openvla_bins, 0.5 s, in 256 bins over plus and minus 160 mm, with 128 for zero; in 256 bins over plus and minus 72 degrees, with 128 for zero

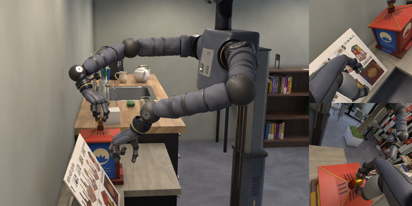R -233 68 1702, 4 98 19, 80 8 -59, 21, tips 15 29 124, 24 64 125, 6 65 125, -10 40 61, -21 39 55. L -105 200 1438, 2 93 36, 97 7 -25, 44, tips 15 -17 124, 23 -76 126, 6 -77 126, -10 -40 66, -22 -39 59. Base. Camera 735, 1 -97 -23

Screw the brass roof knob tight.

129 128 129 127 206 146 16 128 124 129 128 130 129 128 130 129 128 129 126 128 129 126 128 128 128 128 128 128 116 128 128 128 128 128 128 128 128 128 128 128 128 128 128 128 128 128 128
